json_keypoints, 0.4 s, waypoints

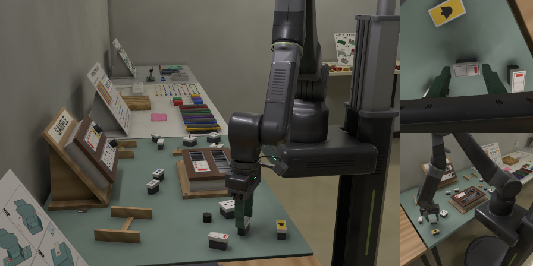R 331 352 42, 0 0 -100, 52 86 0, 53. Base. Camera 552 1292 544, -11 -95 -29, -99 12 -1
{"arm": {"points": [331.9, 352.6, 161.7, 312.6, 321.1, 41.9, 350.2, 383.4, 41.5]}, "base": [0.0, 0.0, 0.000]}

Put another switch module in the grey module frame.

{"arm": {"points": [331.4, 353.2, 161.6, 317.2, 329.9, 41.7, 344.9, 376.2, 41.5]}, "base": [-0.2, -0.1, 0.000]}
